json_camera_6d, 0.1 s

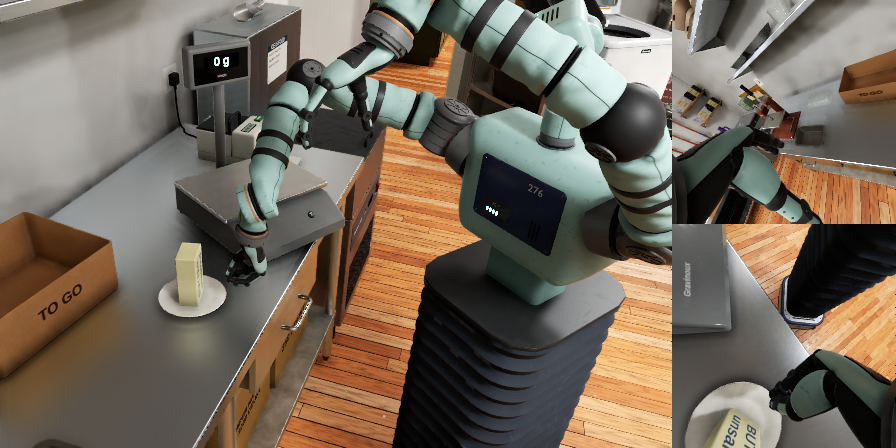R -213 106 1175, -75 49 44, 64 70 31, 0, tips 12 33 104, 18 40 105, 3 40 105. L 1 -119 728, -8 84 53, 82 -25 52, 81, tips 13 10 103, 18 -89 104, 3 -90 105. Camera 1701, 8 -85 -53
{"right": {"position": [-0.213, 0.106, 1.175], "rotation": [0.157, -0.516, 0.842, 0.643, 0.700, 0.309], "gripper": 0.000, "thumb": [0.012, 0.033, 0.104], "index": [0.018, 0.040, 0.105], "middle": [0.003, 0.040, 0.105]}, "left": {"position": [0.001, -0.119, 0.728], "rotation": [-0.573, -0.472, 0.670, 0.816, -0.252, 0.520], "gripper": 0.081, "thumb": [0.013, 0.010, 0.103], "index": [0.018, -0.089, 0.104], "middle": [0.003, -0.090, 0.105]}}

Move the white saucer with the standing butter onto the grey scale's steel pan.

{"right": {"position": [-0.214, 0.106, 1.175], "rotation": [0.157, -0.516, 0.842, 0.643, 0.701, 0.309], "gripper": 0.000, "thumb": [0.012, 0.036, 0.103], "index": [0.018, 0.041, 0.105], "middle": [0.003, 0.040, 0.104]}, "left": {"position": [0.002, -0.120, 0.727], "rotation": [-0.573, -0.472, 0.670, 0.816, -0.251, 0.520], "gripper": 0.081, "thumb": [0.013, 0.010, 0.103], "index": [0.018, -0.089, 0.104], "middle": [0.003, -0.090, 0.105]}}
